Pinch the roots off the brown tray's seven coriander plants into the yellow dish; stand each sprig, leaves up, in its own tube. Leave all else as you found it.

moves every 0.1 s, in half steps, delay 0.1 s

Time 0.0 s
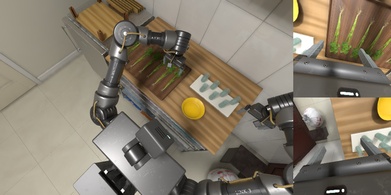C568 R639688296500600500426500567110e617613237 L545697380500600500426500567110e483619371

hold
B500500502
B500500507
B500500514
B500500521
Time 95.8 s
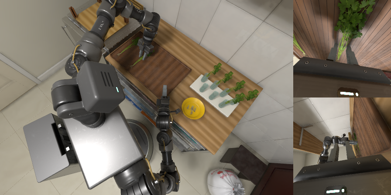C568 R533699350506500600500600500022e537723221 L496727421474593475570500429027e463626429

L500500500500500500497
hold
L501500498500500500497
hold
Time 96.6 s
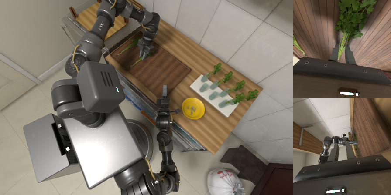C568 R533699350506500600500600500022e537723221 L496727421475593475570500429020e463626429

L502454501500496500496
L508428495500494500509
L516416485500492500497e494450493
L539414465500486500496e509450488
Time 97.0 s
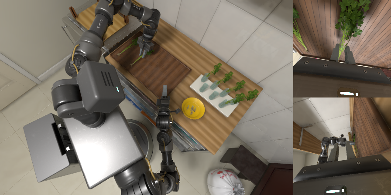C568 R533699350506500600500600500022e537723221 L496719421475593474572500431018e461622429

L561424446499482502509e530456481
L580448429497482501500
L591470423498482499497
R500500500 L594482420500480500500
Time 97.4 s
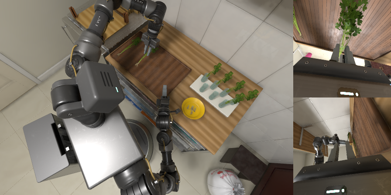C568 R533699350506500600500600500022e537723221 L507705411478593472579500439016e466614426

L591486421500480500500
L585488425500482500496
L576490432498486499509
L568492442498486499500
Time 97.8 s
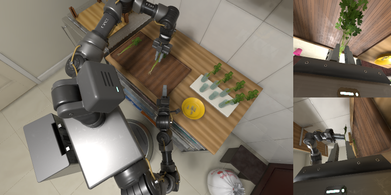C568 R533699350506500600500600500022e536723221 L525702396481593469586501450016e479614421

L559492450498488499509
L548494458500490500500
L540494466501492498500
L529496474
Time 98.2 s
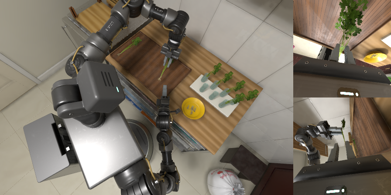C568 R533699350507500600500600500022e536723221 L536700387484593467590500456016e489616415

L519496484500496500500
L510498491
hold
hold
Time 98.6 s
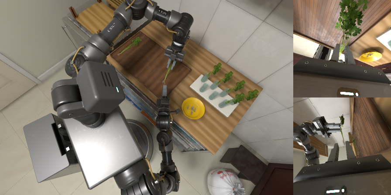C568 R533699350506500600500600500022e536723221 L542699382485593467591500460016e493616412

hold
hold
hold
L497500501
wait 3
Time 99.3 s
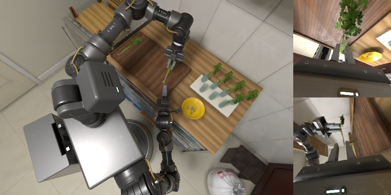C568 R533699350506500600500600500022e537723221 L542699382485593467591500460016e492616413

R501500520500500500497
R502502539
R502502552500500500497
R501502549
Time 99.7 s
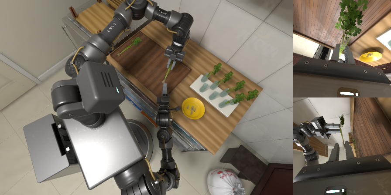C568 R533700355506500600500600500017e537723225 L542699382485593467591500460016e492616413

R501502539 L500500500
R501500526
R501500515
hold
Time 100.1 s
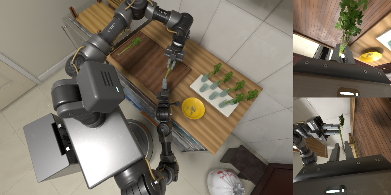C568 R533700362506500600500600500017e536723233 L542699382485593467591500460016e492616412

R500500500500500500497
hold
R500500500500500500497
R500500500500500500497
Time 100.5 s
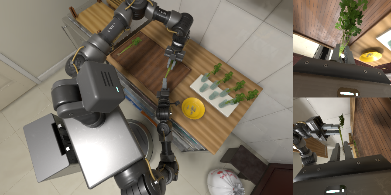C568 R533700362506500600500600500013e536723234 L542699382485593467591500460016e492616412

hold
R500500500500500500497
hold
R500500500500500500497
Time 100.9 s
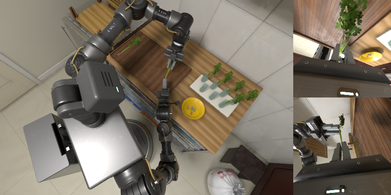C568 R533700362506500600500600500006e536723234 L542699382485593467591500460016e492616412

hold
hold
hold
R496500492 L503500503
R496500483500500500507 L506498507501500498500
